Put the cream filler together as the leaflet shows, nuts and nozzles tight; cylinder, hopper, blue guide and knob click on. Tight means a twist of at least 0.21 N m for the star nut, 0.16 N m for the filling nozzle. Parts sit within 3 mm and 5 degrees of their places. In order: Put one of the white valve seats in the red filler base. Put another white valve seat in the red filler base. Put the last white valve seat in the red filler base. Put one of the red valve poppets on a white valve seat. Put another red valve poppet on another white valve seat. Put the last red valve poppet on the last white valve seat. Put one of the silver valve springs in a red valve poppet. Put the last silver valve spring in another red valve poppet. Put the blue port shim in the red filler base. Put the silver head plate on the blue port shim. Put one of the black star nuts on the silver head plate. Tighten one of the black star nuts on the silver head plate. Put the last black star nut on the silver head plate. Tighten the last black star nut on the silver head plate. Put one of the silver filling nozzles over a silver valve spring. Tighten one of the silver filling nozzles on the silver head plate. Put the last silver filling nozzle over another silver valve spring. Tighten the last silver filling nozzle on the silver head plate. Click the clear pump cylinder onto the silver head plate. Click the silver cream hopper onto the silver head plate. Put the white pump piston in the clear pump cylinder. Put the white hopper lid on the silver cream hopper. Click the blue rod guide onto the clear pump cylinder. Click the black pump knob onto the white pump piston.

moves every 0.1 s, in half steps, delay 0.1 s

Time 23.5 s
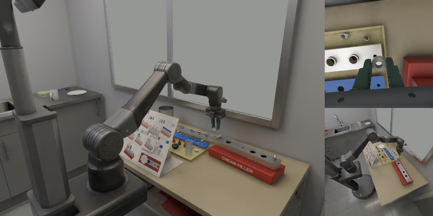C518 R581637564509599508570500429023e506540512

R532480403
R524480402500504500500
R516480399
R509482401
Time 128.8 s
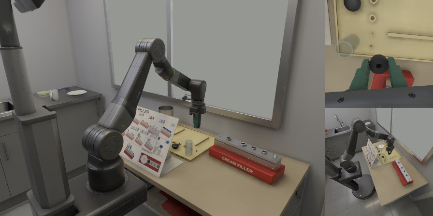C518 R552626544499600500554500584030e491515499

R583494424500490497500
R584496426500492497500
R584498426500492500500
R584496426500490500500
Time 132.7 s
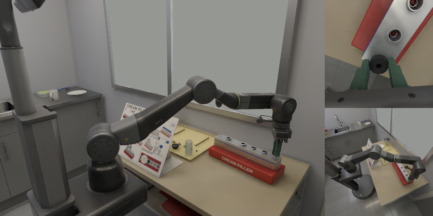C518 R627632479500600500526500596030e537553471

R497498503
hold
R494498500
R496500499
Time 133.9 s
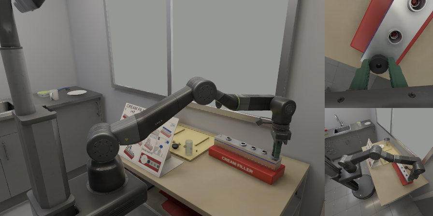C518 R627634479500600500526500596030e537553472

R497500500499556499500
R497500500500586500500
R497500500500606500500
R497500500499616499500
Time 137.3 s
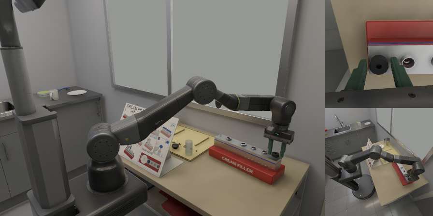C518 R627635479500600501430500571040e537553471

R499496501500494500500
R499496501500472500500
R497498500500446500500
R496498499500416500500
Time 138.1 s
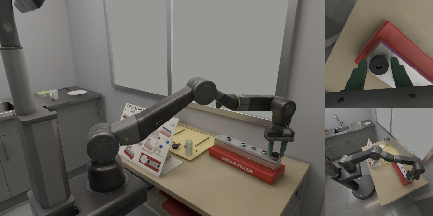C518 R627634479499600500401499488040e537553472

R497498500500382500500
R497498500500382500500
R497498500500382500500
R497498500500382500500
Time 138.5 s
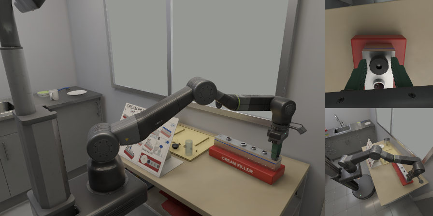C518 R627634479499600500446499416040e537553472

R497496500500382500500
R496496499500382500500
R496498499500382500500
R497498500500382500500
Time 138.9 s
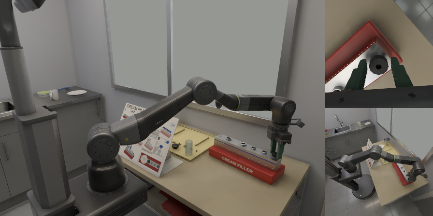C518 R627634479500600500530500404040e537553472

R499498501500382500500
R497498500500382500500
R497498500500382500500
R497496500500382500500
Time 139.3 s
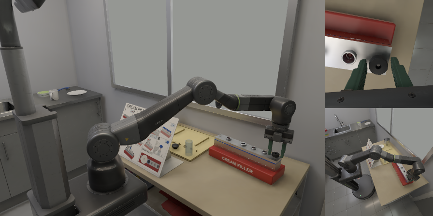C518 R627634479500600500592500461040e537553472

R497496500500382500500
R497498500500382500500
R497498500501382499500
R497498500501384499500
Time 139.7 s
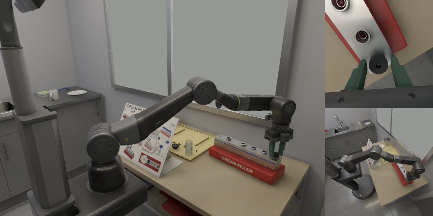C518 R627634479500600500589500546040e537553472

R496496499500388500500
R497498500500410500500
R497498500500436500460
R497498500500466500500
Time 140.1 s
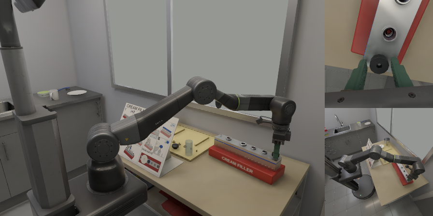C518 R627634479500600500535500594040e537553472

hold
hold
hold
hold
R497498500500504500500
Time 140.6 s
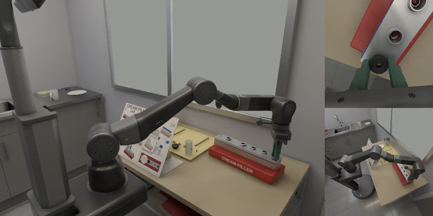C518 R627634479500600500526500597030e537553472

R497498500500526500500
R497498500499554499500
R497498500499584499500
R497498500500606500500
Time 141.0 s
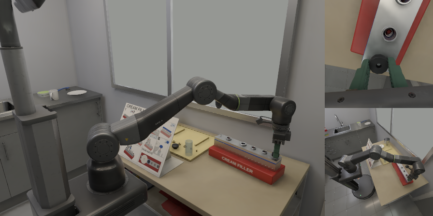C518 R627634479500600500560500580030e537553472

R497498500500616500500
R497498500499618499500
R497498500499618499500
R497498500500618500500
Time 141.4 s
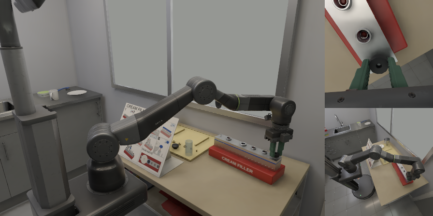C518 R627634479500600500600500507030e537553472

R497498500500618500500
R497498500499618499500
R497498500500618500500
R499498501500618500500
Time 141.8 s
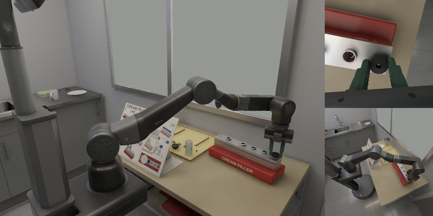C518 R627634479500600500569500428030e537553472

R499498501499618499500
R499498501500618500500
R499498499500618500500
R499498499499618499500
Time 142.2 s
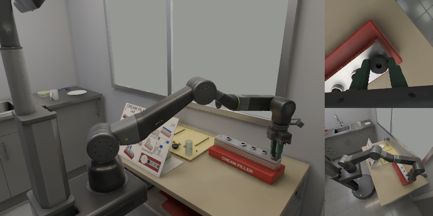C518 R627634479499600500490500401030e537553472

R499498499499618499500
R499498499500618500500
R499498499500618500500
R499498499499620499500
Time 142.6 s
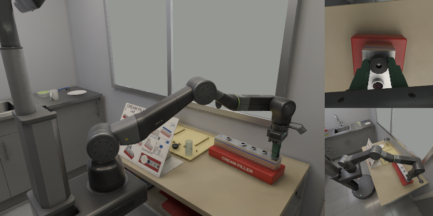C518 R627634479499600500417500444030e537553472

R499498499499620499500
R499498499500618500500
R497498497500616500500
R497498497500612500500
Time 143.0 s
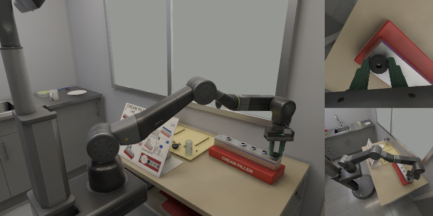C518 R627635479500600501404500528030e537553472

R497498497500592500500
R496498499500564500500
R496498499500534500500
hold
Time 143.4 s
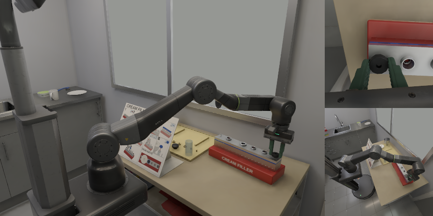C518 R627635479500600501429500570030e537553472

hold
R496498499499500501510
hold
hold
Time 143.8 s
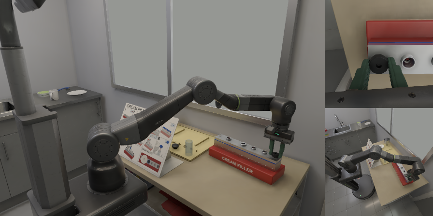C518 R627635479500600500430500571030e537553472

hold
hold
hold
R497498500500494500500
R497498500500472500500
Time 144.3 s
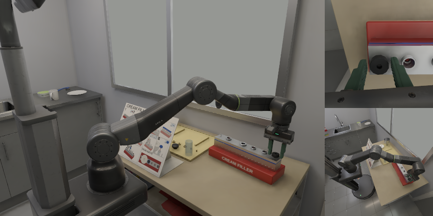C518 R627635479500600500429500571040e537553472

R497498500500446500500
R497498500501416499500
R497496500501394499500
R497496500500386500500
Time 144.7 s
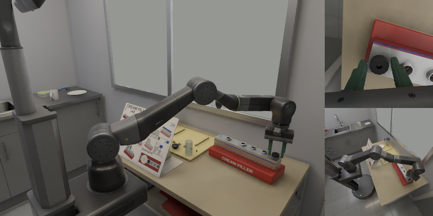C518 R627635479500600500405500530040e537553471

R497498500500384500500
R497498500500382500500
R496496499500382500500
R497496500500382500500
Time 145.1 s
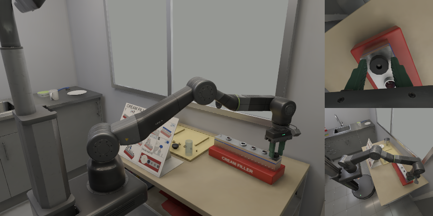C518 R627634479500600500415500447040e537553472

R497498500500382500500
R497500500500382500500
R496498502500382500500
R496498502500382500500
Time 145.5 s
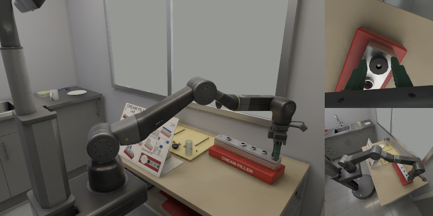C518 R627635479500600500486500401040e537553472

R497496500500382500500
R497498497500382500500
R496498499500382500500
R497498500500382500500
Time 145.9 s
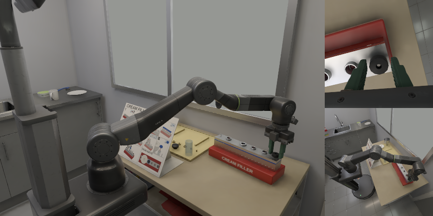C518 R627635479499600500567500426040e537553472

R499496501501382499500
R497498500501382499500
R496498499499382499500
R497498500499382499500
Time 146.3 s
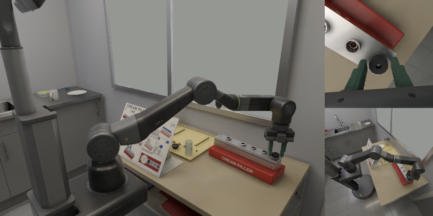C518 R627635479500600500600500504040e537553472

R499496501500382500500
R497498500500382500500
R497498500500388500500
R497496500500410500500
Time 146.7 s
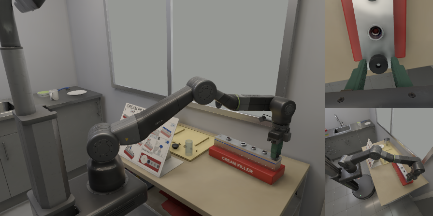C518 R627635479500600500562500579040e537553472

R497498500500436500460
R497498500501466499500
R497498500501488499500
hold
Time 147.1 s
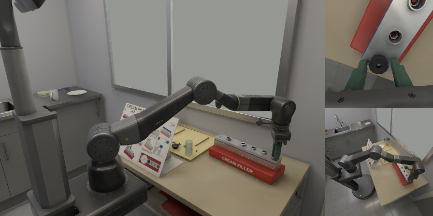C518 R627635479500600500526500597030e537553472

hold
hold
R497496500500506500500
R497498500500528500500
R497498500500554500500
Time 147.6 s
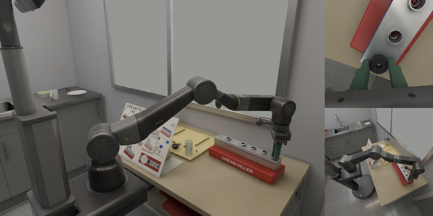C518 R627635479500600500534499594030e537553472

R497498500500584500500
R497498500500606500500
R497498500500614500500
R497498500500616500500
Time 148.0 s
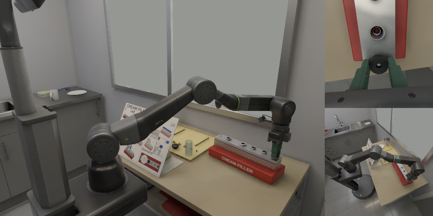C518 R627635479500600500587500549030e537553472

R497498500500618500500
R497498500500620500500
R497498500500618500500
R497498500500618500500
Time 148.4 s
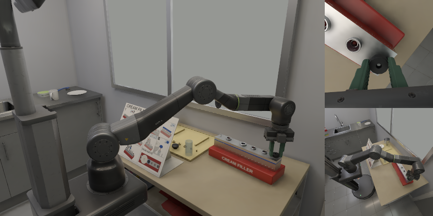C518 R627635479500600500593500464030e537553472

R497498500500618500500
R497498500500618500500
R497498500500618500500
R497498500500618500500
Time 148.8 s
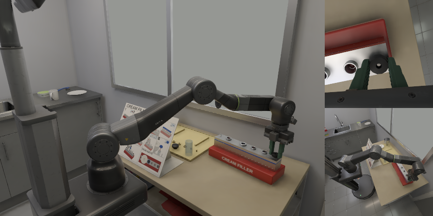C518 R627635479500600499533500406030e537553472

R497498500500618500500
R499498499501618499500
R499498499501620499500
R499498499500620500500
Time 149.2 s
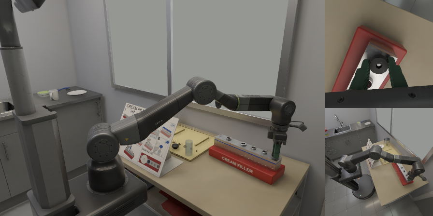C518 R627635479500600500448500414030e537553472

R499498499500618500500
R499498499500618500500
R499498499500618500500
R499498499500618500500
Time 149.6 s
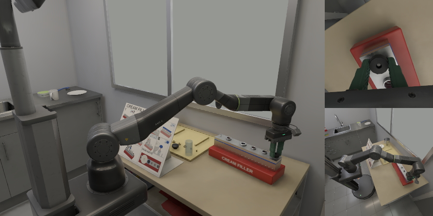C518 R627635479499600500401499485030e538554472

R499498499499618499500
R496498499499612499500
R496498499500590500500
R496498499500564500500
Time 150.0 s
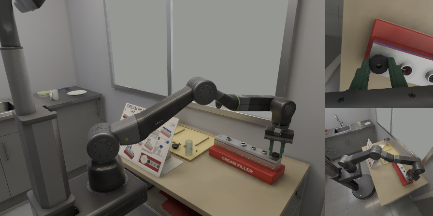C518 R627635479500600500419500559030e537553472

R496498499500534500500
R496498499500512500500
hold
hold
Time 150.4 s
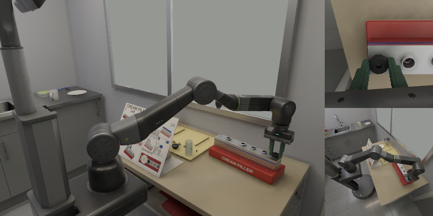C518 R627635479500600501430500571030e537553472

R496498499500500500510
hold
hold
hold
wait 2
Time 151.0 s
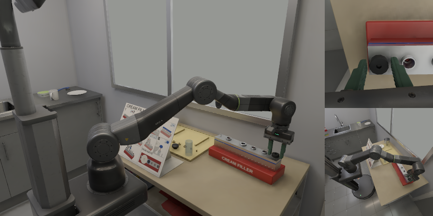C518 R627635479500600500430499571040e537553471

R499498501500494500500
R499498501500472500500
R497498500500446500500
R496496499499416499500
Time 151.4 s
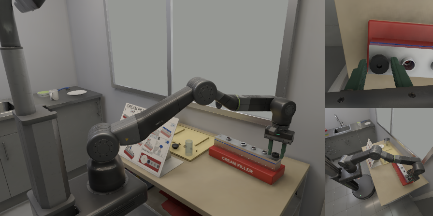C518 R627635479499600500417499556040e538553472

R496496499499394499500
R496498502500384500500
R497498500500382500500
R497498500500382500500
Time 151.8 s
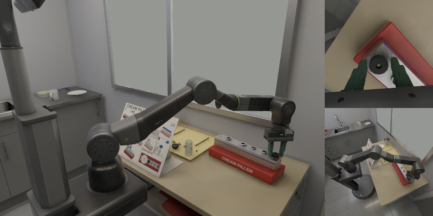C518 R627635479500600500403500477040e537553472

R497496500500382500500
R497498500500382500500
R497498500500382500500
R497498500500382500500
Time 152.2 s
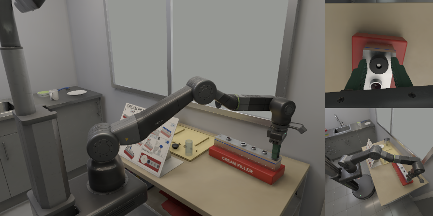C518 R627635479500600500455500411040e537553472

R497498500500382500500
R497498500500382500500
R497498500500382500500
R497498500500382500500
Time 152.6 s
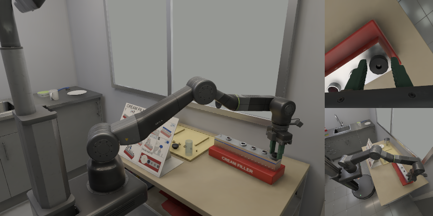C518 R627635479500600500540500408040e537553472

R497498500499382499500
R497496500499382499500
R497496500500382500500
R496498499500382500500
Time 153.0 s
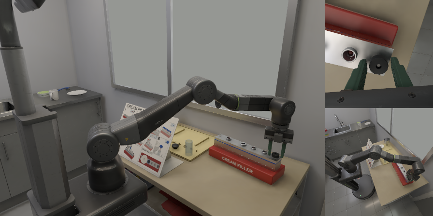C518 R627635479500600500596500472040e537553472

R496498499500382500500
R497496500500382500500
R497498500500382500500
R497498500500384500500
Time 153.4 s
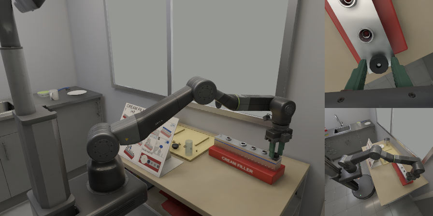C518 R627635479500600500583500555040e537553472

R497498500500388500500
R497498500501410499500
R497498500501436499460
R497496500499466499500
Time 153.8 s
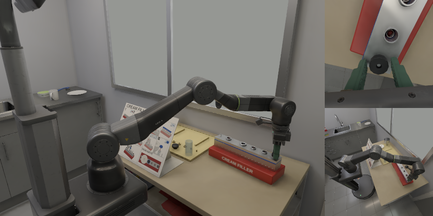C518 R627635479500600501531499595040e537553471

R497498500499488499500
hold
hold
hold
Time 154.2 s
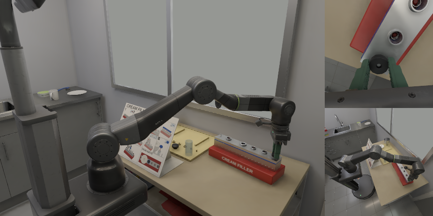C518 R627635479500600500526500597030e537553472

R497496500500506500500
R497496500500528500500
R497496500500554500500
R497496500500584500500
